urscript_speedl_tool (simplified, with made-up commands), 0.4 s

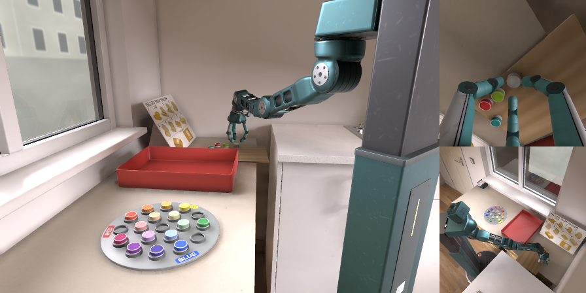R 85 367 1427, -1 100 5, 21 5 -98, 38, tips 0 -27 152, 23 14 152, -24 14 152. Base. Camera 1239, 0 27 96, 100 1 0

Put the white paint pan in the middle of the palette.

speedl(in_tool([0.002, 0.000, 0.016, 0.00, 0.00, 0.00]), a=5)
rq_move(190)
set_thumb([0.000, 0.000, 0.000])
set_index([0.000, 0.000, 0.000])
set_middle([0.000, 0.000, 0.000])
set_base([0.000, 0.000, 0.000])
